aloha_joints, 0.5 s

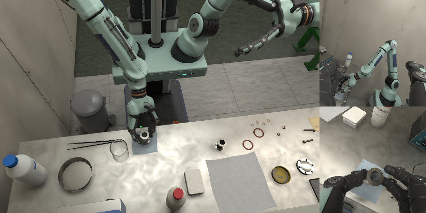R joints -15 20 4 138 -119 32 173, 552 -122 971, 60 5 -80, 37 -90 22, 30, tips 0 -22 177, 15 37 178, -15 24 180. L joints 17 0 0 98 14 132 -38, 419 187 1413, -6 -100 -7, -91 2 42, 152, tips 0 92 177, 15 -91 178, -15 -91 178. Torso joints 495. Camera 955 -142 1876, -51 9 -86, 14 99 2
[0.293, -0.008, 0.008, 1.712, 0.244, 2.309, -0.663, 1.00, 0.000, 0.092, 0.177, 0.015, -0.091, 0.178, -0.015, -0.091, 0.178, -0.266, 0.341, 0.078, 2.404, -2.074, 0.555, 3.022, 0.19, 0.000, -0.022, 0.177, 0.015, 0.037, 0.178, -0.015, 0.024, 0.180, 0.495]

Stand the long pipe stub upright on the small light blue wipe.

[0.293, -0.008, 0.007, 1.714, 0.244, 2.308, -0.665, 1.00, 0.000, 0.092, 0.177, 0.015, -0.091, 0.178, -0.015, -0.091, 0.178, -0.119, 0.370, 0.232, 2.412, -2.131, 0.623, 3.020, 0.10, 0.000, -0.017, 0.176, 0.015, 0.037, 0.178, -0.015, 0.018, 0.178, 0.495]
